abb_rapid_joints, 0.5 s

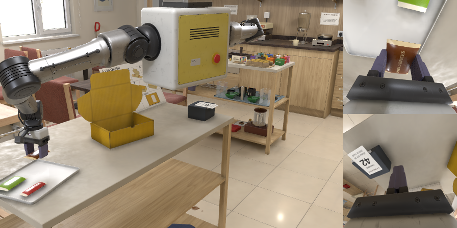R joints 93 81 -122 140 67 -71 -116, 292 -340 201, 0 1 -100, 3 100 1, 0. L joints 25 81 -63 109 67 -58 -32, 332 483 78, 0 1 -100, 90 44 0, 54. Torso joints 754. Base. Camera -955 973 665, 69 -65 -32, -68 -73 0
T_ROB_R: MoveAbsJ [93.1,80.7,-122.3,139.8,67.4,-70.7,-115.8], vmax, fine, tool0;
T_ROB_R: g_MoveTo 0.0;
T_ROB_L: MoveAbsJ [24.9,81.5,-62.9,109.3,67.0,-58.1,-31.7], vmax, fine, tool0;
T_ROB_L: g_MoveTo 53.8;
Set_torso [754.1];
Set_base [0.0,0.0,0.0];

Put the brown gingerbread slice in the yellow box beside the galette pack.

T_ROB_R: MoveAbsJ [93.0,80.7,-122.3,139.7,67.3,-70.7,-115.8], vmax, fine, tool0;
T_ROB_L: MoveAbsJ [34.4,69.4,-64.8,122.1,59.7,-76.5,-29.6], vmax, fine, tool0;
T_ROB_L: g_MoveTo 51.2;
Set_base [0.0,-0.1,0.0];
